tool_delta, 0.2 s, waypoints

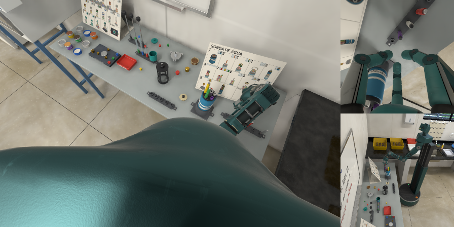R 376 697 340, -1 100 -1, -36 -1 -93, 22, tips 0 -19 152, 16 9 152, -16 9 153. Base. Head 15 67. Camera 1688, 0 92 40, 100 0 0

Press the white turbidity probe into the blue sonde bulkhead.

R540506532500501509499t500501500i500500500m500500500 B500500501
